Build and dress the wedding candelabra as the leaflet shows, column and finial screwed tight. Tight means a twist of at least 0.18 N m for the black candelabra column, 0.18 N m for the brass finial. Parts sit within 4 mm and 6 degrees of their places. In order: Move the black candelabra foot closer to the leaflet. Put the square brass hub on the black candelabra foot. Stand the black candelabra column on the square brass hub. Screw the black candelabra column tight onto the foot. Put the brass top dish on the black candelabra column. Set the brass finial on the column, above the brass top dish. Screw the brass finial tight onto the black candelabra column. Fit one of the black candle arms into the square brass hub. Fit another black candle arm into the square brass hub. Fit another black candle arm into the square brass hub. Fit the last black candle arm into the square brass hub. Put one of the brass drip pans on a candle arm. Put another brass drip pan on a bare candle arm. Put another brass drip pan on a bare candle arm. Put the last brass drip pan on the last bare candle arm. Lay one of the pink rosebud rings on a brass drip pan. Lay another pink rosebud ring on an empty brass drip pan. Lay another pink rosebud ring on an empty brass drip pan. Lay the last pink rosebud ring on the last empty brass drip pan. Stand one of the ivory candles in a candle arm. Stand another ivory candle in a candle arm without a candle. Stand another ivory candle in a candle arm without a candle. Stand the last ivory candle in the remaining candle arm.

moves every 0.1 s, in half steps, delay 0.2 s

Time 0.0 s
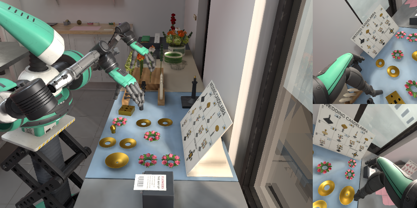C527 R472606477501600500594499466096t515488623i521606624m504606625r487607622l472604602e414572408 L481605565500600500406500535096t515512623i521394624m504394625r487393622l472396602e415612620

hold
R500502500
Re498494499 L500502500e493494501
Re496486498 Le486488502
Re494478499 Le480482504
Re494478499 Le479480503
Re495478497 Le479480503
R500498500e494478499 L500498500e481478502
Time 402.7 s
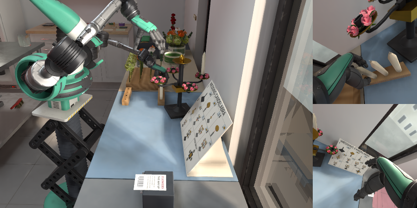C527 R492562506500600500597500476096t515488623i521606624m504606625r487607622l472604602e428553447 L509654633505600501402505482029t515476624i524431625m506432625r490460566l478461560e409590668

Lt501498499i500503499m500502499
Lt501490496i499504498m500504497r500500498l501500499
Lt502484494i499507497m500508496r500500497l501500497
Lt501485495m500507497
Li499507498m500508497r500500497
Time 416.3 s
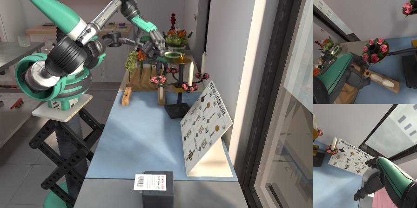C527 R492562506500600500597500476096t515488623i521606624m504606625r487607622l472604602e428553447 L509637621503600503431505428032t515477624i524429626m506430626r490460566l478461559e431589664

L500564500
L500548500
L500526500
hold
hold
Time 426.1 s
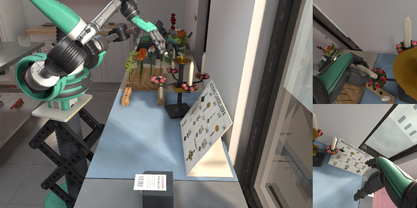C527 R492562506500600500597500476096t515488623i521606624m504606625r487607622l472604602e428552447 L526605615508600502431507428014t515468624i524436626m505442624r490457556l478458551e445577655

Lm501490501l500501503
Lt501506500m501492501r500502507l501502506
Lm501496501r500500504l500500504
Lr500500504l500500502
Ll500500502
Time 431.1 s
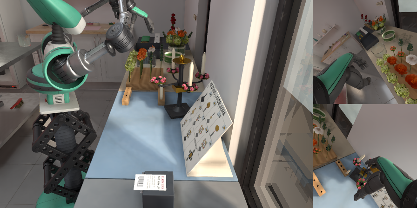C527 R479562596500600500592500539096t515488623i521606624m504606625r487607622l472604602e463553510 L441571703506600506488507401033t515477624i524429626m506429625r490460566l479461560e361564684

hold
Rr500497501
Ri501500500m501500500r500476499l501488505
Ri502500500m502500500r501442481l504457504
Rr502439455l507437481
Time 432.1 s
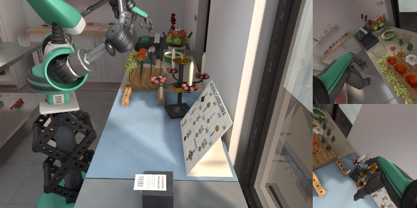C527 R479562596500600500592500539096t515488623i524605624m506606625r490539571l479538565e463552510 L441571703506600507487507401033t515477624i524429626m506429625r490460566l479461560e361564684

R501532503500518500500t500509501i500488501m500491500e494490495
R507560508501532498500t500511501i500486501m500488500e495490502
R516582512501544498500t500511500i500488500m500488500
R523594516499550497500t500511500i500489500m500488500e501502530
R532598516499554497500t500513500i500489500m500488500e499500538
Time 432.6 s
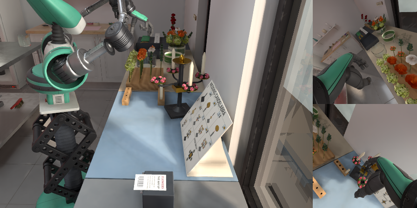C527 R480570597501600501597499524082t515497624i524592626m506596625r490540566l478539560e463552511 L441571703506600507487507401033t515477624i524429626m506429625r490460566l479461560e360564684

R539596517499554497500t500514500i500489500m500488500e508518551
R540594518499554497500t500512500i500488500m501488500
R541596516499554497500t500511500i500495500m501488500
R543594517499556497500t500509500i500494500m500495500
R545592518499554497500t500502500m500495500
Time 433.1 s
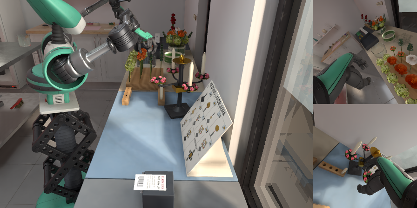C527 R489596601502600499597497476046t515515624i524575626m506578625r490540566l478539560e464557524 L441571703506600507488507401033t515477624i524429626m506429625r490460566l479461560e361564684

R547590518499554497500t500503500
R549590517499554497500t500503499i500497499m500496499l501500499
R549590517499554497500t500499500i500500499m500499500
R548586517499552497500t500501500i500501500
R541574516499544497500e477576578
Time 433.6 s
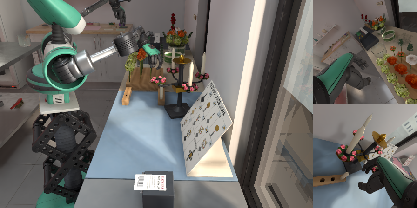C527 R500617605503600497577496437034t515522624i524570625m506571625r490540566l479539560e465567539 L441571703506600507488507401033t515477624i524429626m506429625r490460566l479461560e361564684

R532556511501534498500e476570562
R517530506500518500500
R506508501
Ri500499500
hold
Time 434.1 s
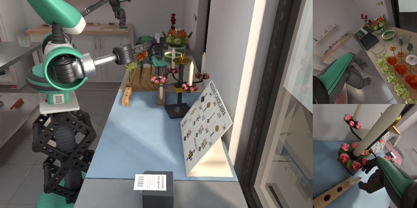C527 R510634609502600495551495414034t515523624i524571625m506571625r490540566l479539559e459583556 L442571704506600507488507401033t515477624i524429626m506429625r490460566l479461560e360564684

hold
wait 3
R498498499
hold
hold
R495522496
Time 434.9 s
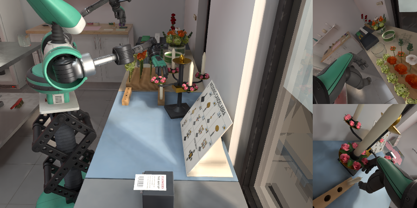C527 R510634609502600495551495414033t515523624i524570625m506571625r490540566l479539559e459583556 L441571703506600507487507401033t515477624i524429626m506429625r490460566l479461560e360564684

R492546494
R494566495e509540491
R497572496e504548497
R500566500
R500546500
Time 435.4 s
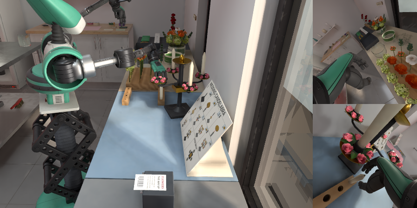C527 R509644608502600495551495414033t515523624i524570625m506571625r490540566l479539559e460587555 L441571703506600507487507401033t515477624i524429626m506429625r490460566l479461560e360564684

R497526501
hold
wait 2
Rt500505500i500494500m500494500
Rt500511500i500489500m500489500
Rt500511500i500488500m500488500
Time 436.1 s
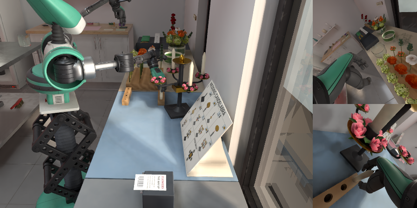C527 R509653608502600495551495414033t515523624i524570625m506571625r490540566l479539559e460594555 L441571703506600507487507401033t515477624i524429626m506429625r490460566l479461560e361564684

Rt500509500i500494500m500494500
Rt500499500m500499500
Rt501506497i499495498m500498498r500500499
Rt502514494i498491496m499493496r500500497l500500497
Rt503521493i498489496m499491496
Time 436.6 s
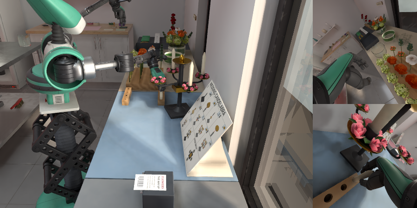C527 R509653608502600495551495414015t515531625i524561626m507560626r490540566l479539559e460594555 L441571703506600507487507401033t515477624i524429626m506429625r490460566l479461560e360564684

Rm499493497r500500497
Rt502513497i498492498m500496499r500500497l501500498
Rt502511496i498491497l501501498
Rr500500497l501501498
Rm500496498r500500497l500500498
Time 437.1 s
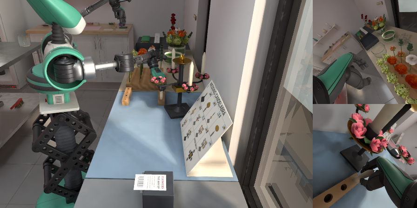C527 R509653608502600495551495414012t515533624i524561626m506558624r490540562l479539556e460594555 L441571703506600507487507401033t515477624i524429626m506429625r490460566l479461560e361564684

R500492500
R500480500r500501497l500500498
R498460499
R498438499
R487420500500498500500r499501499l500501499
